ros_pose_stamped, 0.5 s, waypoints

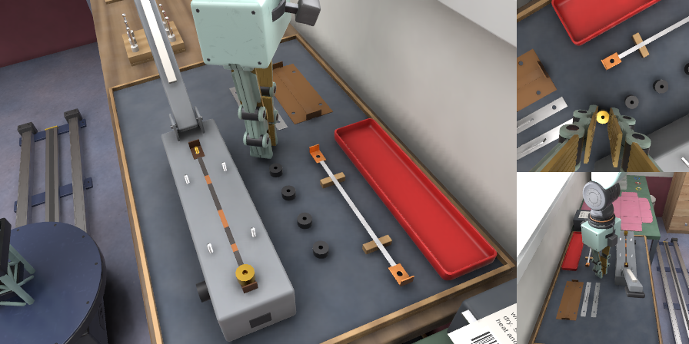R 685 -323 822, 0 0 -100, -59 -81 0, 17. Camera 562 -781 1245, 16 67 -72, 94 -34 -11
pose: {position: {x: 0.6846, y: -0.3230, z: 0.8223}, orientation: {x: -0.950, y: 0.311, z: 0.000, w: 0.002}}
gripper: {position: 0.0175}

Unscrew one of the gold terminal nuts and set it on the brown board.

pose: {position: {x: 0.6847, y: -0.3231, z: 0.8221}, orientation: {x: -0.951, y: 0.310, z: 0.000, w: 0.002}}
gripper: {position: 0.0278}
